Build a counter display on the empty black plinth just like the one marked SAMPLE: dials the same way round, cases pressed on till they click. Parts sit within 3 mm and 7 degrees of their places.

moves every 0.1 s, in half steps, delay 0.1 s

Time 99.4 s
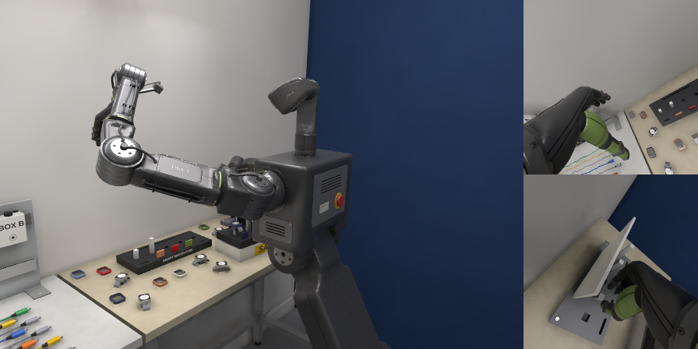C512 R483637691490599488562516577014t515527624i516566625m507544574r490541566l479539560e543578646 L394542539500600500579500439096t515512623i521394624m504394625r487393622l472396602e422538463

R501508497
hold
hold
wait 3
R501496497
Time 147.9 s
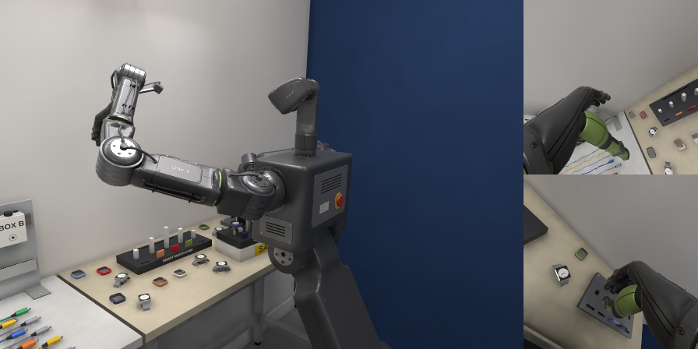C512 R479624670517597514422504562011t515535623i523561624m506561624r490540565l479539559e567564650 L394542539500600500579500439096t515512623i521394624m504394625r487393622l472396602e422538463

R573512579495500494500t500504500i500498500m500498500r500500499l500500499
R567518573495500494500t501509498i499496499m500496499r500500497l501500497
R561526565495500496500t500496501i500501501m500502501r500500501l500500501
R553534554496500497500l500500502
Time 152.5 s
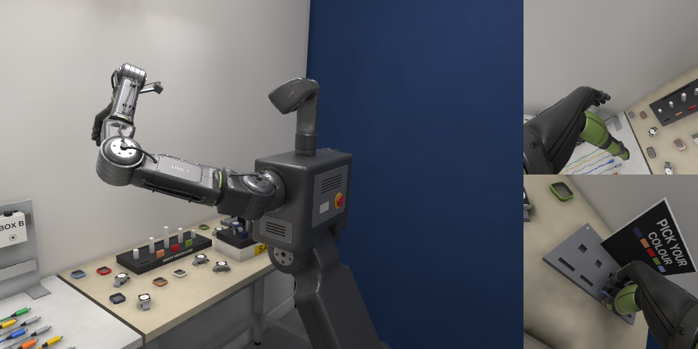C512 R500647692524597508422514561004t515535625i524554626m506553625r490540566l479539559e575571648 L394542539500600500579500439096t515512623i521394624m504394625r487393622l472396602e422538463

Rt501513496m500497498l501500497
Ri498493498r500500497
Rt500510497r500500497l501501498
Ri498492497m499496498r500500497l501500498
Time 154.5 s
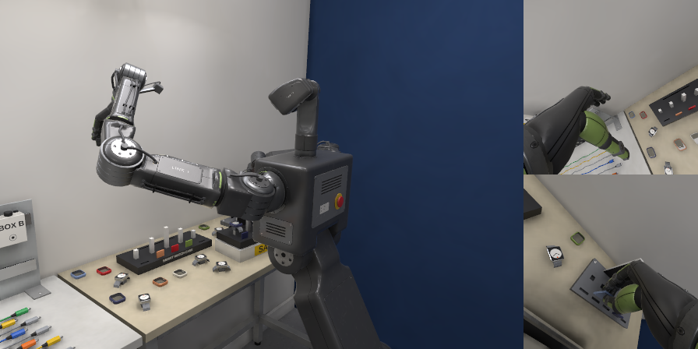C512 R481624666520597511421509561001t515538624i524553626m506554625r490543556l478542551e569564650 L394542539500600500579500439096t515512623i521394624m504394625r487393622l472396602e422538463

R439492412502500504500
R438496411504500503500
R440498410505500504500
R440498410503498505500e418500491
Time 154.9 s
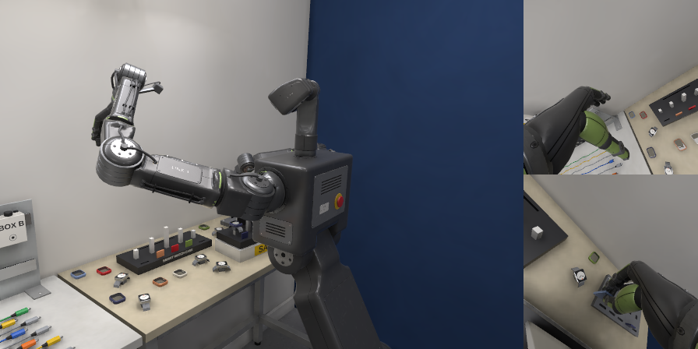C512 R469624650517598513421506561001t515538624i524553626m506554625r490543556l478542551e554565650 L394542539500600500579500439096t515512623i521394624m504394625r487393622l472396602e422538463

R440500411502498504500e414498486
R439502412502500504500
R442510415502500504500
R441508418503500505500
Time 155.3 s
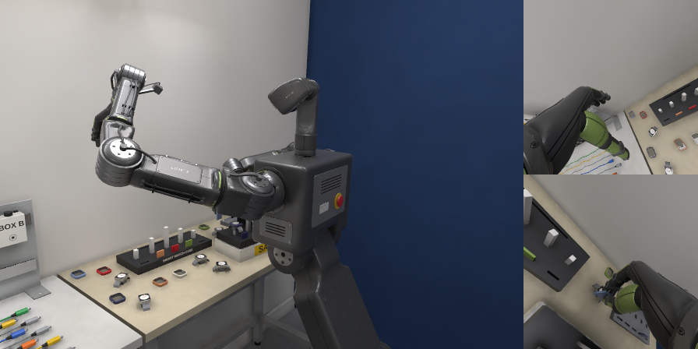C512 R455625631514598515421502561001t515538624i524553626m506554625r490543556l478542551e536566646 L393542539500600500579500439096t515512623i521394624m504394625r487393622l472396602e422538463

R451520427
R459528438502500504500
R469534453
R480532470
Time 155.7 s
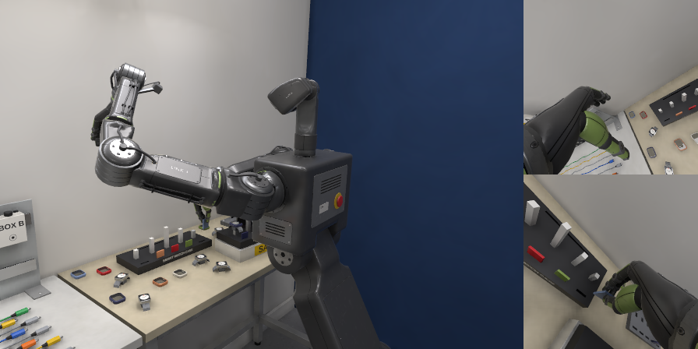C512 R445630618513598517421500561001t515538624i524553626m506554625r490543556l478542551e522570639 L393542539500600500579500439096t515512623i521394624m504394625r487393622l472396602e422538463

R492530484501498502500
R499526494
R501522497t502509497m499494497
R502518499
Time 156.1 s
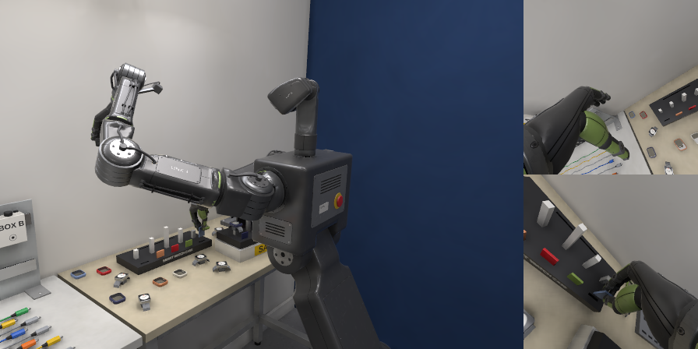C512 R444637615512598517420499560001t515538624i524553626m506554625r490543556l478542551e519573637 L394542539500600500579500439096t515512623i521394624m504394625r487393622l472396602e422538463

R502512499
hold
R503500501
hold
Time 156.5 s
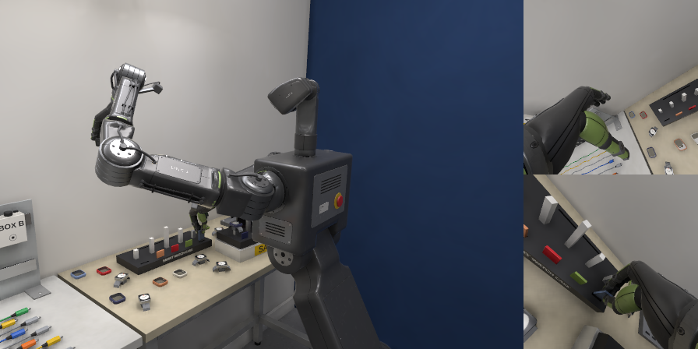C512 R444639615512598517420499560001t515538624i524553626m506554625r490543556l478542551e519574637 L393542539500600500579500439096t515512623i521394624m504394625r487393622l472396602e422538463

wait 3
R505498502
hold
R504498503
hold
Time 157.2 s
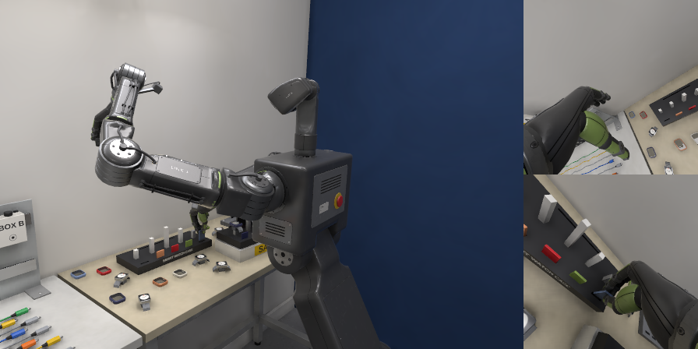C512 R444639616512598517420499560001t515538624i524553626m506554625r490543556l478542551e520574637 L393542539500600500579500439096t515512623i521394624m504394625r487393622l472396602e422538463

hold
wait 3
R502502499498510496500
R500506500497516495500
R499508498498510496500
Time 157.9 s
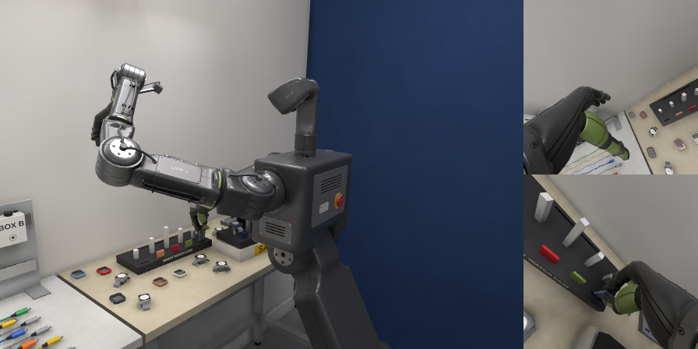C512 R444639616515598515424501565001t515538624i524553626m506554625r490543556l478542551e518575636 L394542539500600500579500439096t515512623i521394624m504394625r487393622l472396602e422538463

R501506502499504498500
R503504501
R503504501
R503504501
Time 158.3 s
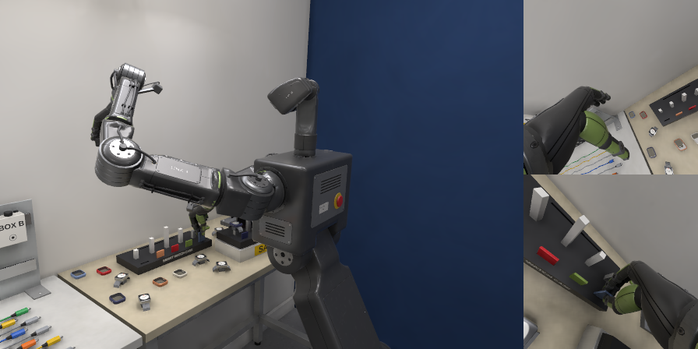C512 R444641616516598515425502566001t515538624i524553626m506554625r490543556l478542551e517575635 L393542539500600500579500439096t515512623i521394624m504394625r487393622l472396602e422538463

R503504501
hold
R504500498
hold
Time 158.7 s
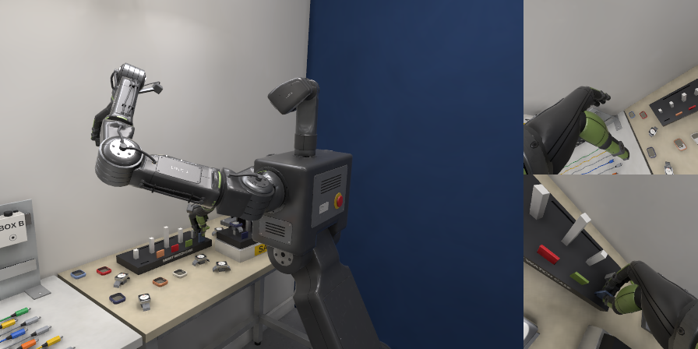C512 R444642616516598515425502566001t515538624i524553626m506554625r490543556l478542551e517576635 L393542539500600500579500439096t515512623i521394624m504394625r487393622l472396602e422538463

hold
R503498501
hold
R503500501
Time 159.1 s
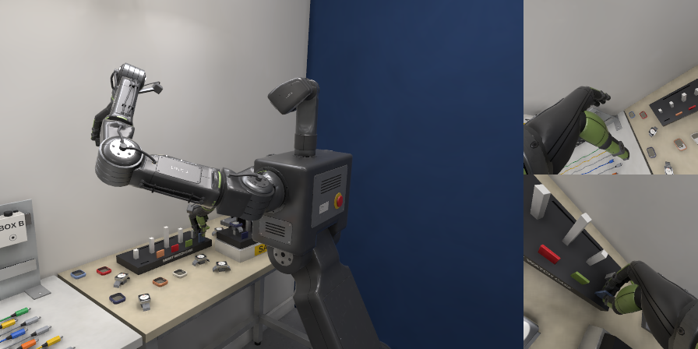C512 R444642616516598515425502566001t515538624i524553626m506554625r490543556l478542551e517576635 L393542539500600500579500439096t515512623i521394624m504394625r487393622l472396602e422538463

R503506501
R503512501
R503514501
R502510499
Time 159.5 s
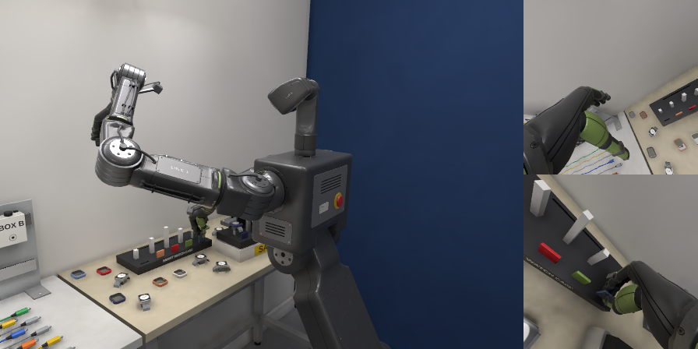C512 R444645616516598515425502566001t515538624i524553626m506554625r490543556l478542551e517577635 L393542539500600500579500439096t515512623i521394624m504394625r487393622l472396602e422538463

R502504499
hold
hold
Rt501505499i499497499m500497499
Rt499500500i500499500m500499500
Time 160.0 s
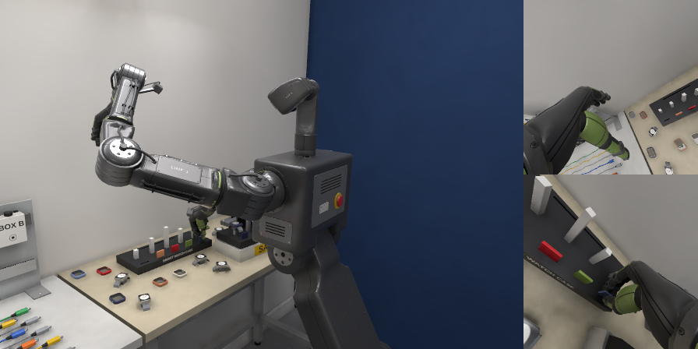C512 R444645616516598515425502566001t515538624i524553626m506554625r490543556l478542551e517578635 L394542539500600500579500439096t515512623i521394624m504394625r487393622l472396602e422538463

Rt500498500i500502500m500502500
Rt500496500i500504500m500504500
R504500500t501494500i501514501m500508500r500499502l500499501
Ri500508499r500497503l500499504
